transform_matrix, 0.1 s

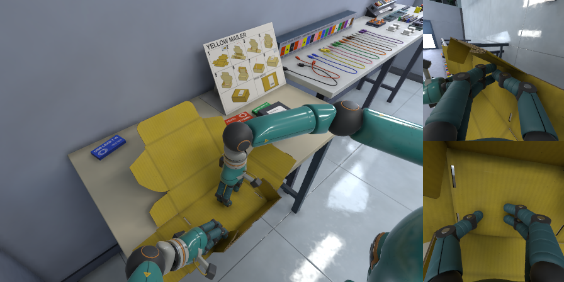R 511 146 819, 0 0 -100, -27 96 0, 36, tips 0 -27 145, 12 25 146, -12 26 146. L 428 257 831, 7 -82 -57, -5 57 -82, 0, tips 0 6 144, 12 -3 146, -12 -3 146. Base. Camera 201 454 1444, 59 -44 -68, -60 -80 0
right matrix: -0.962 -0.274 0.004 0.511 -0.274 0.962 0.001 0.146 -0.004 0.000 -1.000 0.819; gripper: 0.036; thumb: 0.000 -0.027 0.145; index: 0.012 0.025 0.146; middle: -0.012 0.026 0.146
left matrix: -0.996 -0.049 0.075 0.428 -0.089 0.567 -0.819 0.257 -0.003 -0.823 -0.569 0.831; gripper: 0.000; thumb: 0.000 0.006 0.144; index: 0.012 -0.003 0.146; middle: -0.012 -0.003 0.146
base: 0.000 0.000 0.000

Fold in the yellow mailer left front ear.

right matrix: -0.962 -0.272 0.003 0.511 -0.272 0.962 -0.013 0.145 0.000 -0.014 -1.000 0.812; gripper: 0.041; thumb: 0.000 -0.027 0.146; index: 0.012 0.030 0.148; middle: -0.012 0.030 0.148
left matrix: -0.996 -0.049 0.074 0.423 -0.089 0.566 -0.820 0.252 -0.002 -0.823 -0.568 0.828; thumb: 0.000 0.005 0.144; middle: -0.012 -0.002 0.146
